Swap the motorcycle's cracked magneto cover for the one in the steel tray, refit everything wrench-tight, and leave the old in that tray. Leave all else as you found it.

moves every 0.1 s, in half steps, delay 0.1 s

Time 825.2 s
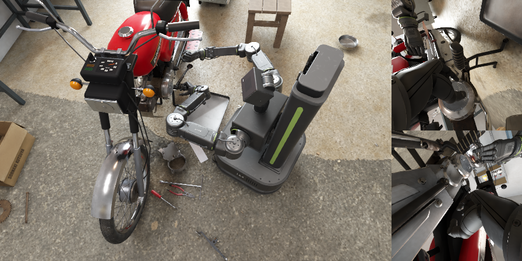C562 R456796546407478529472493404014t514521590i514558592m506537562r491534555l482533550e569782528 L455813480411545497497486401016t513480604i512440605m506463561r492466553l482467548e455768398

L482544420515462471500l500500501e494458473
L482544423515464471500m500500501l500500501e491476468
L482544423515464471500e488490463
L482544423515464471500e487490460
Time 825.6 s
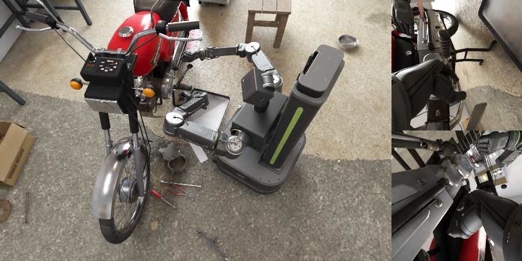C562 R456796546407478529472493404014t514521590i514558592m506537562r491534555l482533550e569782528 L453820468420558485513493401017t513481604i512440605m506463562r492466555l482467549e455759394

L482544423515464471500l501500501e489486458
L482544423515464471500e492482461
L482546423515464471500e487496451
L481544422515464471500e485512441
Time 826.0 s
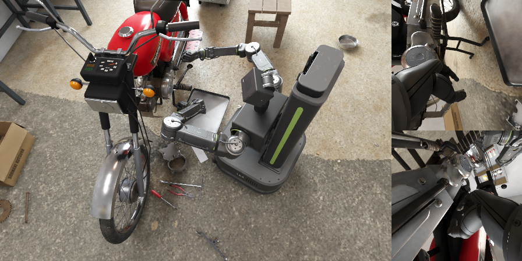C562 R456796546407478529472493404014t514521590i514558592m506537562r491534555l482533550e569782528 L450829453438574476535499406017t513481604i512440605m506463562r492466555l482467550e453757387

L481546422515466471500
L481546422515466471500
L482546423515466471500
L483546422514464472500
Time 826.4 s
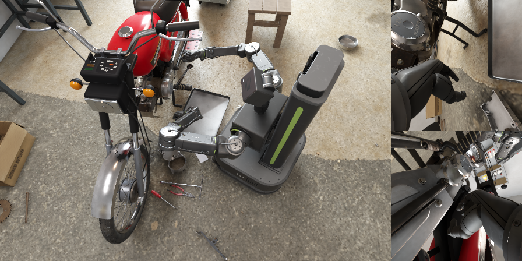C562 R456796546407478529472493404014t514521590i514558592m506537562r491534555l482533550e569782528 L447838440457586472553499415017t513481604i512440605m506463562r492466555l482467550e450760375

L483546422514464472500
L481546422515464473500
L479546421517466472500
L479548421517466472500
